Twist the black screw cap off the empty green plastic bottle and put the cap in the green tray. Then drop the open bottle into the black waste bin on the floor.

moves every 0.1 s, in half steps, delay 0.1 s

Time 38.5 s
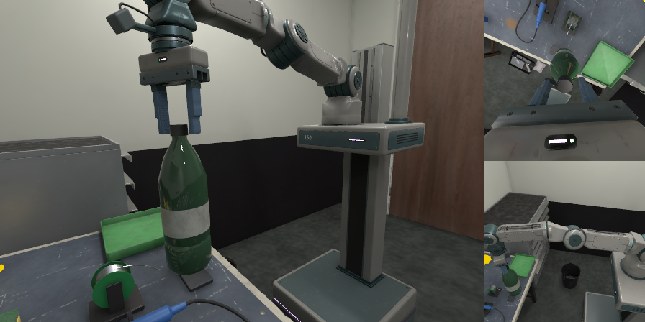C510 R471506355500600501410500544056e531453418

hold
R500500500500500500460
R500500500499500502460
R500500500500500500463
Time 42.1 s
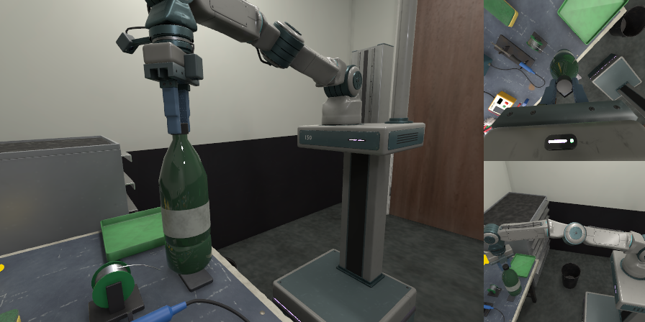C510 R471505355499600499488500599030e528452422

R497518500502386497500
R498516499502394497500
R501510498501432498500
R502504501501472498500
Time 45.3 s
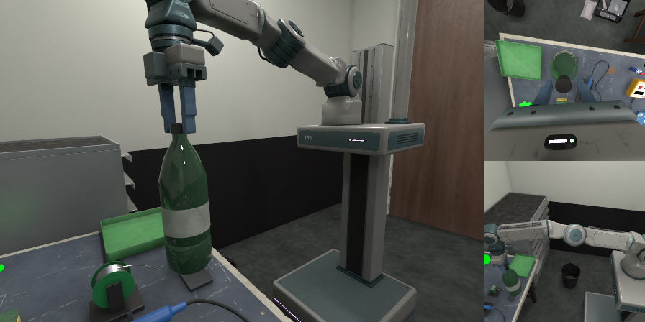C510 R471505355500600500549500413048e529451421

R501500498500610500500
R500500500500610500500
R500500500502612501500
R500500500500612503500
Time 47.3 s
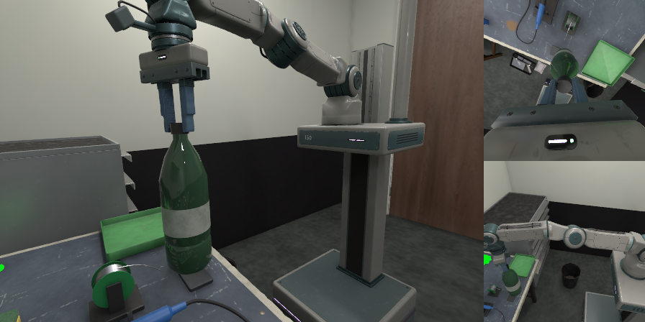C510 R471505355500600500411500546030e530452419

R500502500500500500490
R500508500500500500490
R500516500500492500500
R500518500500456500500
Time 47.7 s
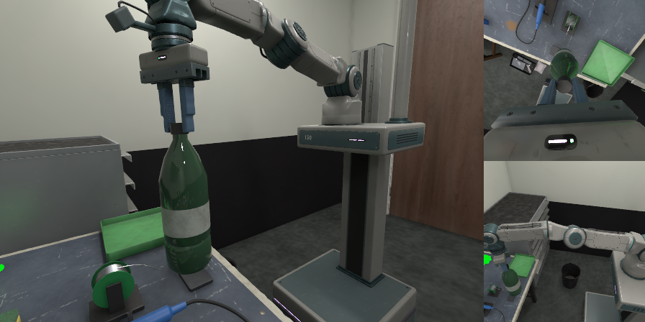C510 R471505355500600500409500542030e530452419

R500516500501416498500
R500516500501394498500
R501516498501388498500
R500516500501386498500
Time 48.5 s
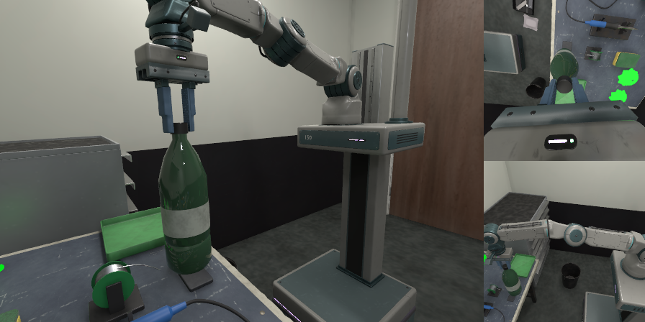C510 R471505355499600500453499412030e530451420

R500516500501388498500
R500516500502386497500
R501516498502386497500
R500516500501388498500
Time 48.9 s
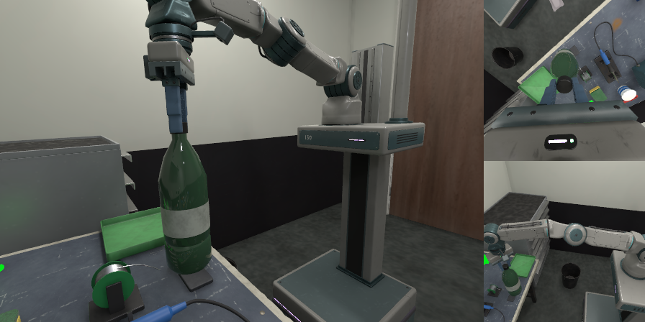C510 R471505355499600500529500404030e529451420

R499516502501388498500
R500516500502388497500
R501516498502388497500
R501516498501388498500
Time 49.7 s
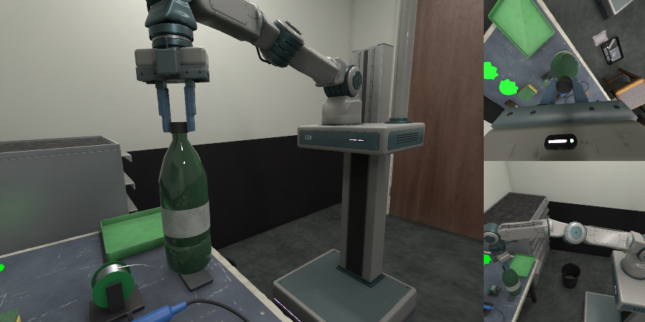C510 R471505355500600499596501529030e528451422

R501516498501388498500
R501516498501388498500
R500516500501386498500
R498516499501386498500
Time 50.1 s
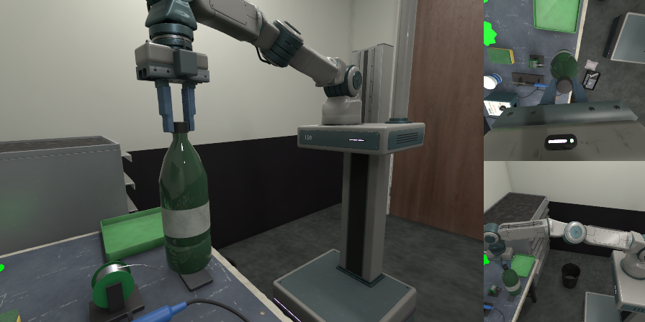C510 R471505355500600499555501583030e528451422

R500516497501388498500
R501516498501388498500
R501514498501388498500
R500514500501388498500
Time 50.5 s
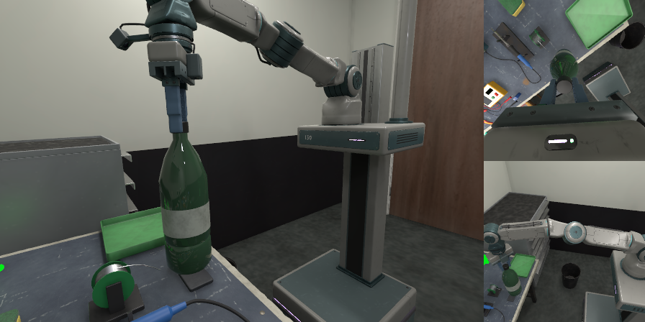C510 R471505355499600499480501598030e528451422

R501512498502394497500
R501506498501430498500
R501496498
R499486502500494500500
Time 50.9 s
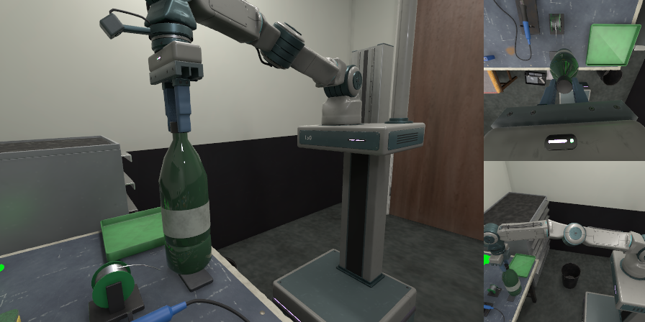C510 R471505355500600500436500577030e528452421

R500474500499498502500
R500466500497500505500
R499464502495500504500e485466528
R499476502496500502500
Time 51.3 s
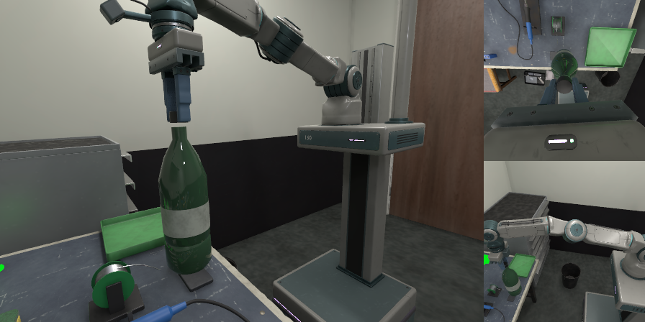C510 R471498355498600497435501576030e527447424

hold
hold
R500500500
hold
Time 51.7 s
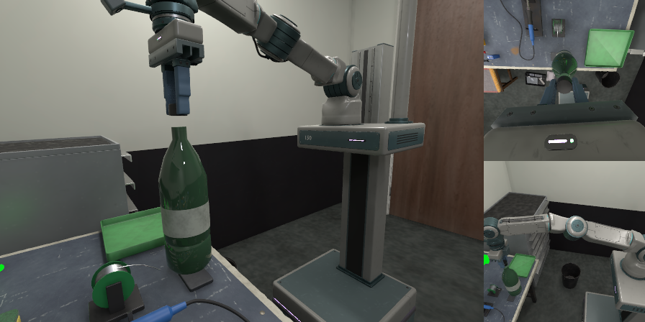C510 R471497355497600497435500576030e527447425

hold
R491500516
R476500534499502502500
R455506559495504507500
R444514575492506511500
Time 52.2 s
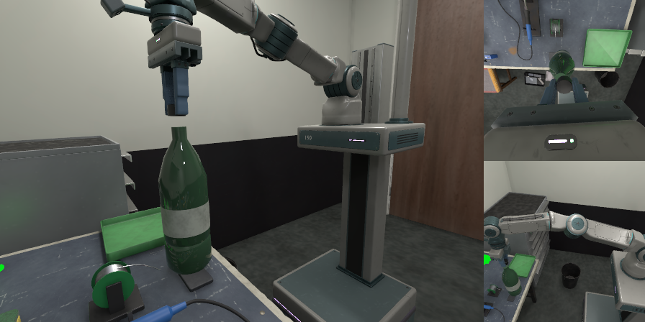C510 R468498359496600497436500577030e522442433

R438530586491506513500
R440546585491506513500e458476603
R443564577491508513500e464492588
R448576569491508516500e470502577
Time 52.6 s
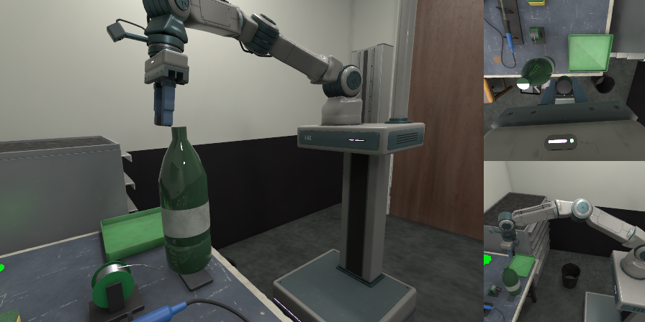C510 R455507378486599491440499580030e513436454

R454586561491506516500
R461594551490506515500
R465602542490508515500
R470606535490508515500
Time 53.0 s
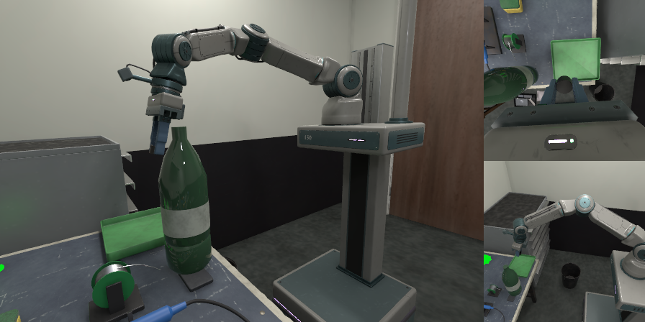C510 R446526389475596485445498583030e509440465

R475608529490506515500
R480610525490506515500
R484610518491506513500e488550496
R487604511490506510500
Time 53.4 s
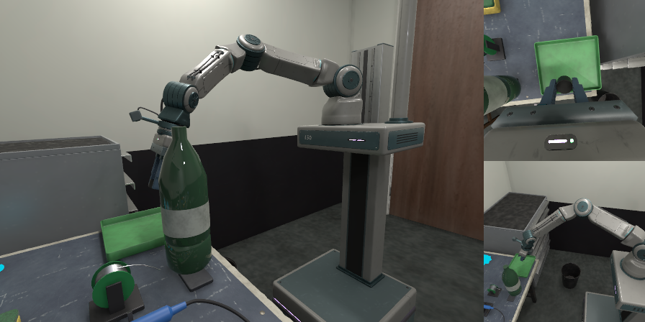C510 R442546394466592480448499586030e506448466

R493586507494504508500
R497564505
R499546502
R499536502500500500500
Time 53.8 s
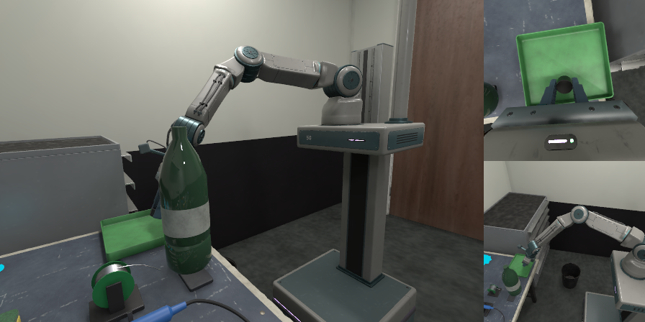C510 R441564396461590478450500587030e505457463

R498520499
hold
R500500500
hold
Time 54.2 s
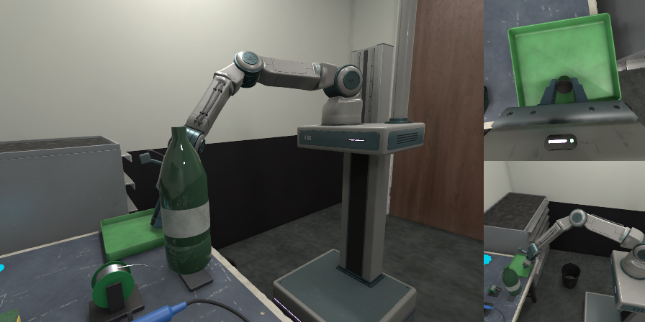C510 R441566396461590478450500587030e505459462

R500498500500500500526
R500498500
hold
hold
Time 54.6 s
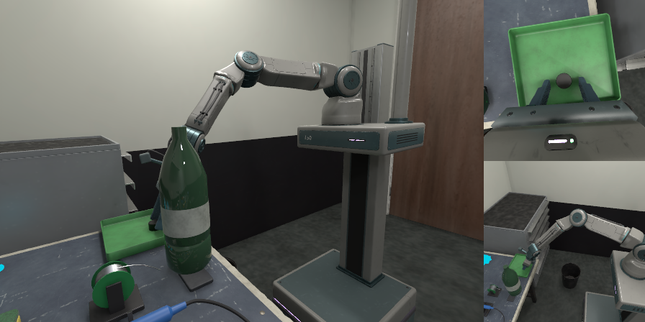C510 R441566396461590478450500587056e505459462

R500498500
R502480501
R503458500
R507428497500494500500
R513406492501488498500
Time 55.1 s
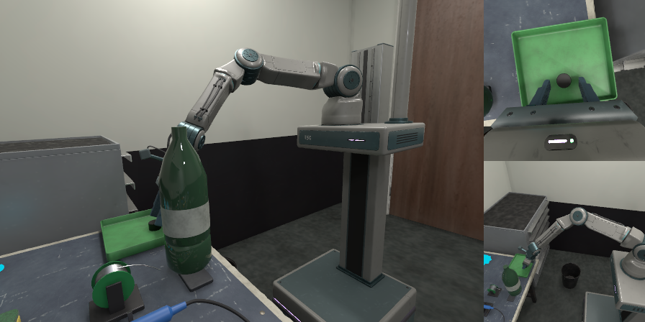C510 R441561395461590478450500587056e506452464

R516390487501484498500e506438536
R521388481501482498500
R525388476501482498500
R529390467500482497500
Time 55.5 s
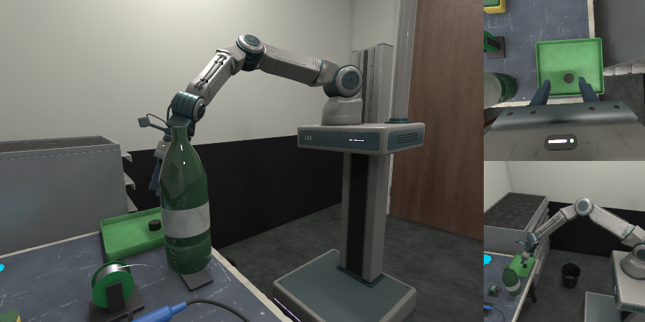C510 R446535392465590474439499579056e508439470

R533392460500480497500
R537396455501480498500
R543402450500480500500e516464499
R549408442500480500500
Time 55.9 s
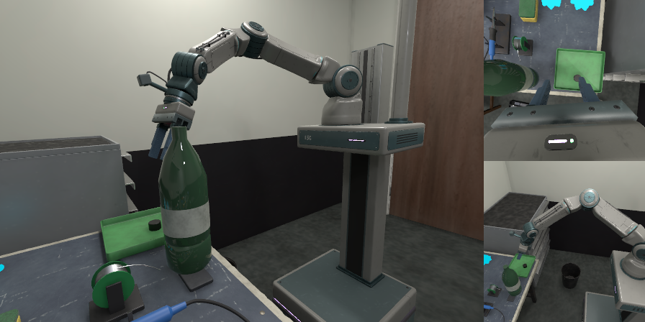C510 R453514382469590469428500570056e512430471

R553418437498480499500
R558426429498482499500
R565444423500482500500
R565462423500482500500
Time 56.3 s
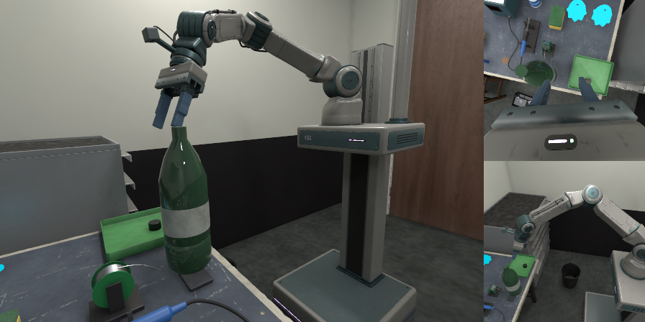C510 R463500370474590466421500561056e516424466

R553480437500486500500
R537494455498490499500
R519500477
hold
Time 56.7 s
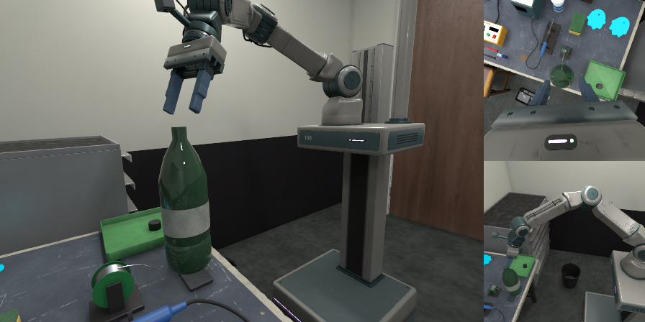C510 R473496358477590463415500553056e517424459

hold
hold
R500512497
R497524493
R495536487e490526486
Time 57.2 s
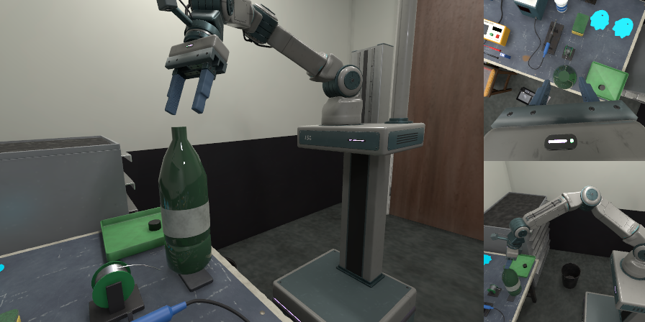C510 R473498357477590463415500553056e517426459

R492542484e488532482
R493538485e491528481
R493528490e495520487
R497514493e499510492
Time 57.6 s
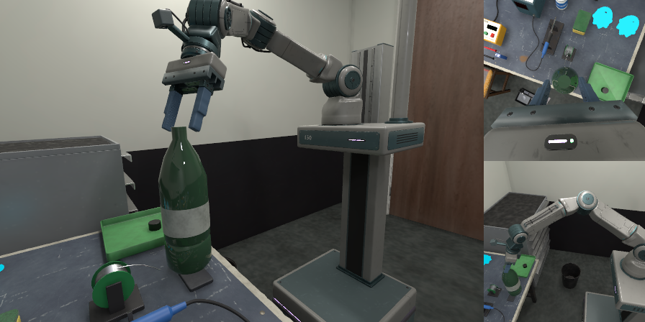C510 R471505355477590463415501553056e515431455

Re500504497
hold
hold
R499500502502500501465
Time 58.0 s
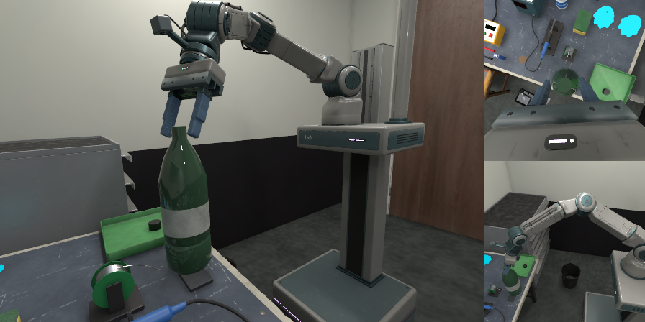C510 R471506354477590463415500553055e515432455

hold
hold
hold
R500492500
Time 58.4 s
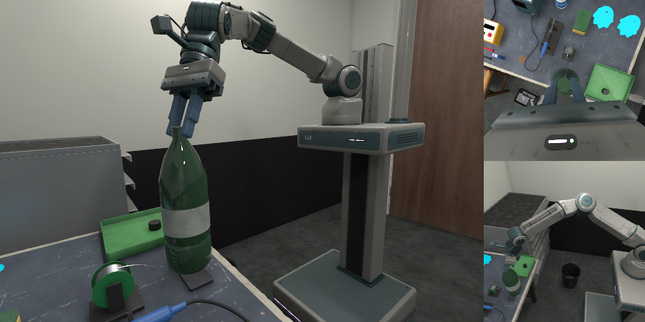C510 R471507354477590463415500553025e515432455

R500478500
R500462500
R500454500
R502462501
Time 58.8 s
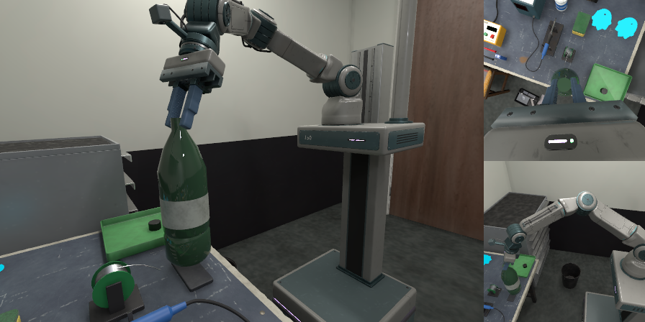C510 R471500354477590463415500553025e516429455

R502480501
hold
hold
hold
R508498516498502499504
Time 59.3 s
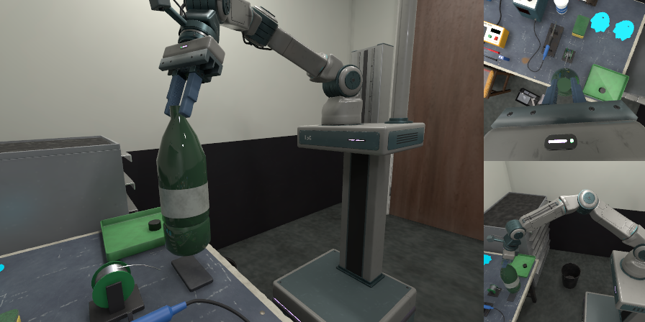C510 R471498354477590463415500553025e517428455

R519498536498506499500
R528496564500510500500
R530498585502514501500e516442568
R523504602500516500500
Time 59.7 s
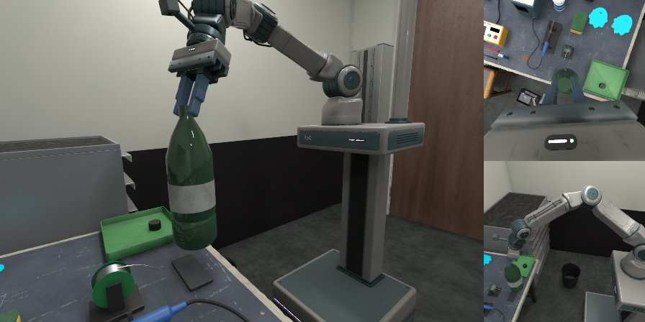C510 R475497363475590464418500557025e519419465

R511510611500518500500
R495518614501518498500
R484522612501518498500
R473530611501518498500
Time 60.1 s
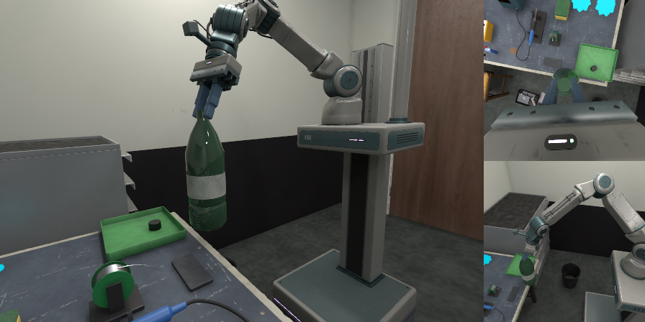C510 R477501389470590468427500568025e523409480

R467532609501518498500
R464538605501518498500
R461540603502518501500e502500546
R460544601502518501500e499506543
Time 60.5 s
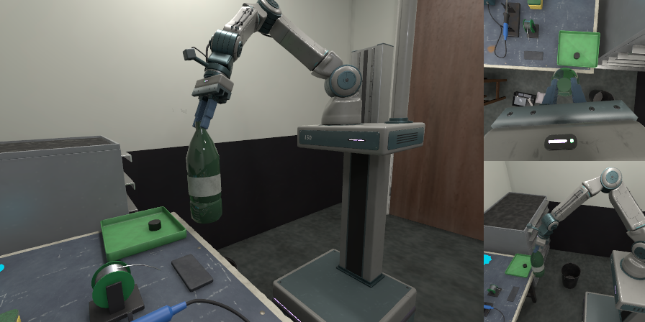C510 R470508411467590473437500577025e525407490

R461546600500518500500
R462550598500518500500
R464552599501516498500
R466552599503516500500
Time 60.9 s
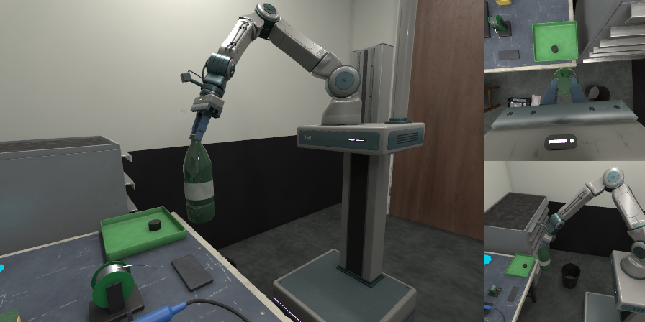C510 R463517429464590476446500584025e524409498

R466554599502518501500
R470558597500518500500
R473560596500518500500e486526530
R475562597500518500500
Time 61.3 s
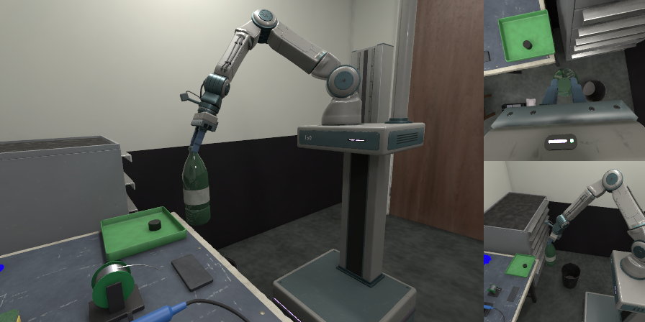C510 R457529449462591481456500590025e522414503

R479564595500518500500
R481566592503518500500
R485568593503518500500
R487570591500518500500e483550544
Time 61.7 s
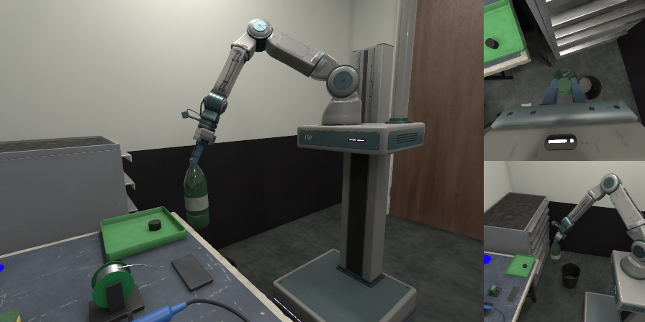C510 R453542468461591487468500595025e519421508

R489572591500518500500e486562561
R493576589500518500500
R494576587502518501500
R498580582500518500500
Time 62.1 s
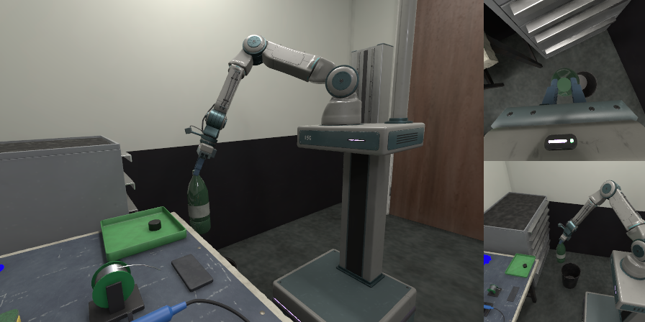C510 R451560489459591493482500598025e516434521

R501584582500518500500
R503588578500518500500e505588565
R505590572500518500500
R506592568500518500500
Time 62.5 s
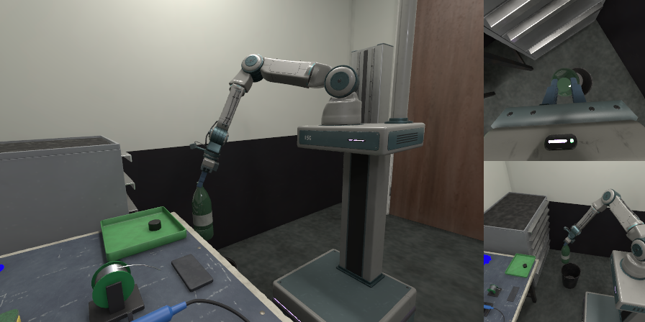C510 R452576503459591497493500600025e517452533

R507596562500518500500
R508598557500518500500
R509602553502518501500
R509604546502516501500e514604515
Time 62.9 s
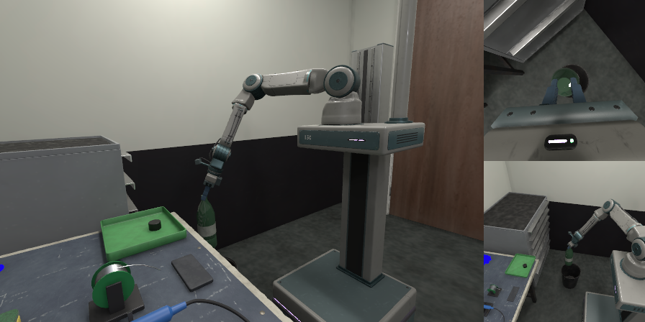C510 R453598517459591503508500600025e518471538

R509608539500518500500e517608507
R508608533500518500500e515608493
R507610525500518500500e512608479
R506612516500516500500e511608464
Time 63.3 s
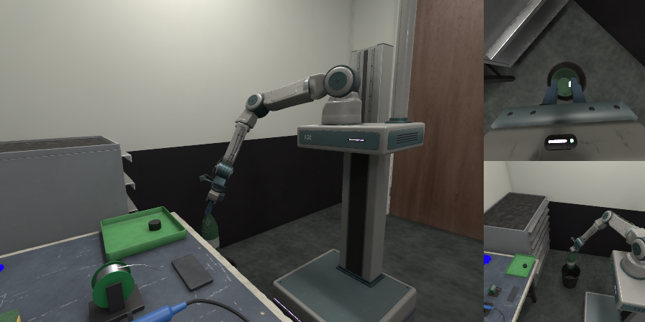C510 R455621524460591508520500598025e521493537

R505612511500516500500e510608448
R504608508501510498500e510604434
R503600502e510598424
R500578500e511580427
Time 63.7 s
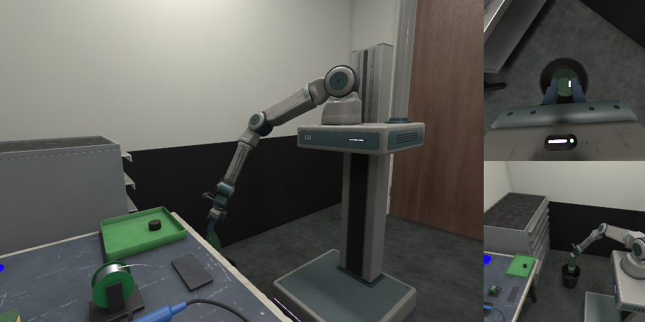C510 R456641526462592511528500596025e523515524

R497550498e506554440
R496522499e503526465
Re500508486
hold
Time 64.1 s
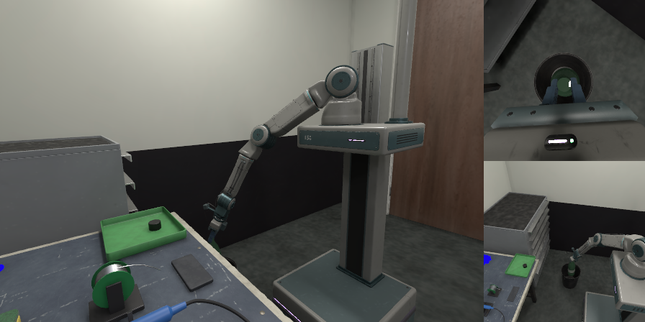C510 R456651526461592511528500596025e524522516

hold
R500500497500500500540
hold
R500498500
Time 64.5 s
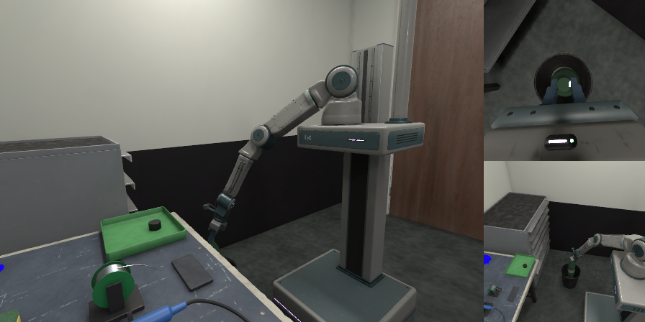C510 R456651526461592511528500596044e524522516

hold
hold
R500488500
R499472502
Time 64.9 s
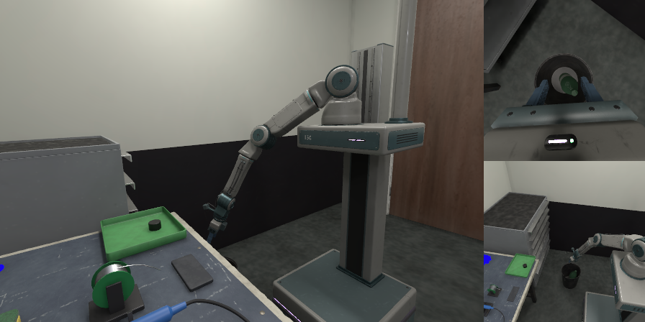C510 R456650526462592511528500596065e524521517

R496448502
R494432501e489430561
R492416501
R494410501
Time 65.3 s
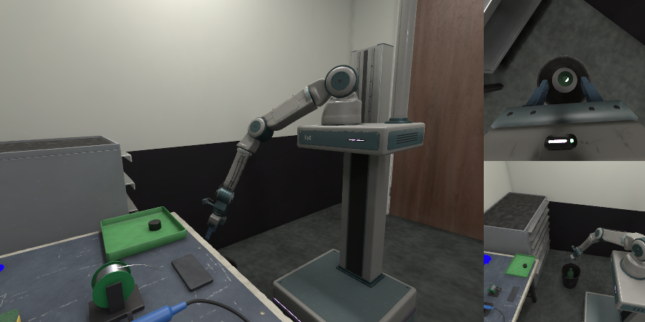C510 R455637526462592511528500596065e521508528

R496412502
R497422500
R497440500
R497460500e503468520
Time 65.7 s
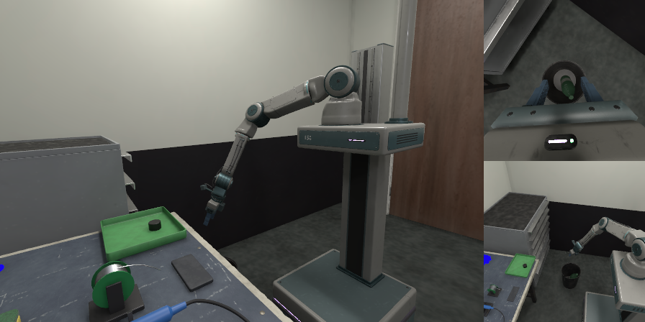C510 R454621527462592511528500596065e519492535

R497480500e505488513
Re502496504
R500500497499500502500
hold
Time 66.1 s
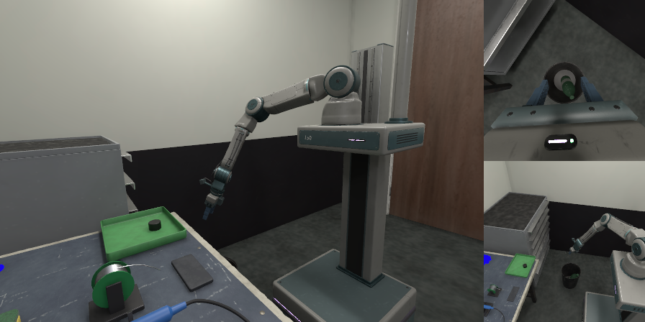C510 R454618527462592511527500596065e520490537

hold
hold
hold
hold
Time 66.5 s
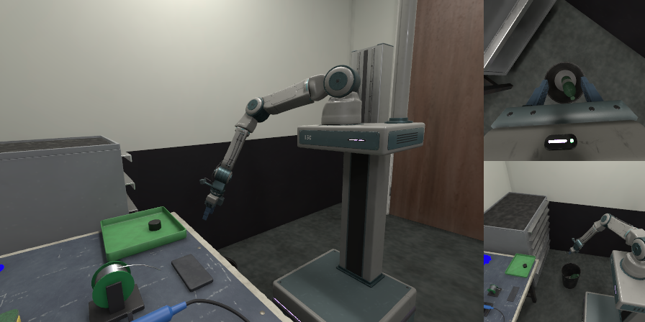C510 R454618526461591511528500596065e520490537

hold
hold
hold
hold
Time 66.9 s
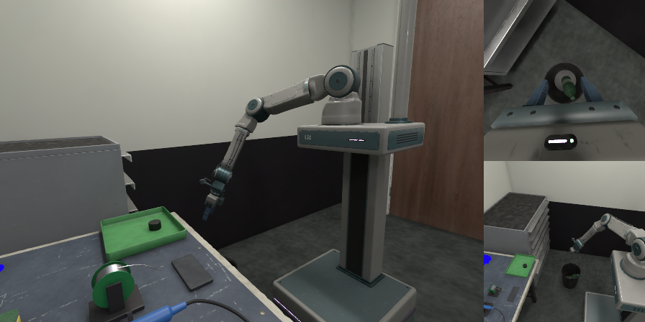C510 R454618527461591511528500596065e520490537

hold
hold
hold
hold
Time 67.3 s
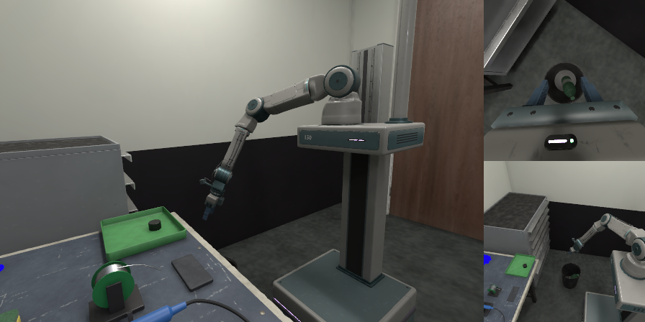C510 R454618527461591511528500596065e520490537

done
